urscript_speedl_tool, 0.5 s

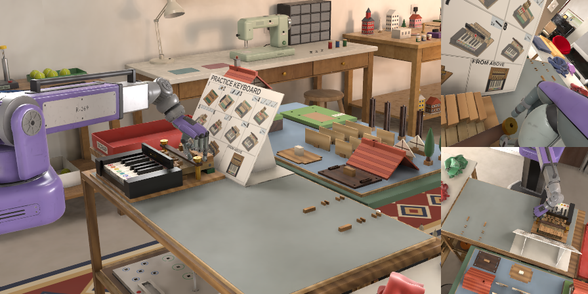R -92 617 1782, -1 100 -1, 94 1 -34, 16, tips 15 23 122, 15 72 123, 6 36 87, -9 31 78, -18 33 70. Base. Camera 714, -1 31 95, 100 4 0

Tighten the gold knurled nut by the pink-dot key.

speedl(in_tool([0.001, 0.000, 0.000, 0.00, -0.01, -2.01]), a=5)
rq_move(212)
set_thumb([0.000, 0.000, 0.000])
set_index([0.000, 0.000, 0.000])
set_middle([0.000, 0.000, 0.000])
set_ring([0.000, 0.000, 0.000])
set_little([0.000, 0.000, 0.000])
set_base([0.000, 0.000, 0.000])
